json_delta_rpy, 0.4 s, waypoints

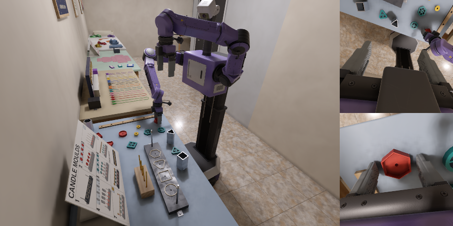R 425 -26 19, 0 0 -100, 17 98 0, 74. L 505 216 469, 0 0 -100, 0 -100 0, 94. Base. Camera 903 902 718, -45 -72 -52, -86 52 3

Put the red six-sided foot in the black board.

{"right": {"position": {"x": 0.3, "y": 0.1, "z": -0.3}, "grip": 0.47}, "left": {"position": {"x": 0.4, "y": 0.3, "z": -0.2}}}
